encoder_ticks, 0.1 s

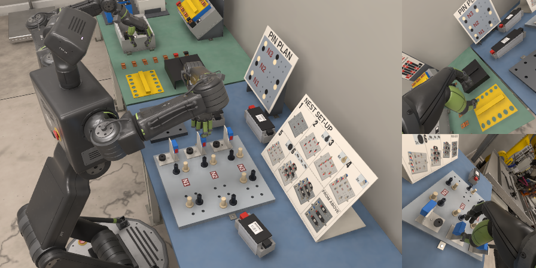R joints 106 16 -116 94 -73 105 -5, 419 -135 113, -8 3 -100, -27 -96 0, 31, tips 16 24 125, 24 70 125, 6 70 126, -10 40 66, -21 39 59. L joints 86 85 -70 111 92 -68 7, 444 375 219, 0 -1 -100, -94 35 0, 34, tips 15 -23 124, 24 -72 125, 6 -71 125, -10 -40 66, -21 -39 59. Torso joints 444. Base. Camera -232 -1076 1174, 41 60 -69, 82 -57 0
3256,2235,730,3118,1220,3248,1997,31,16,24,125,24,70,125,6,70,126,-10,40,66,-21,39,59,3024,3013,1254,3307,3093,1275,2123,34,15,-23,124,24,-72,125,6,-71,125,-10,-40,66,-21,-39,59,444,0,0,2048

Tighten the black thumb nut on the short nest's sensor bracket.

3257,2239,712,3147,1087,3212,1846,31,16,23,125,24,70,125,6,70,126,-10,40,66,-21,39,59,3025,3013,1254,3308,3093,1275,2123,34,15,-23,124,24,-71,125,6,-72,125,-10,-40,65,-21,-39,59,444,0,0,2048
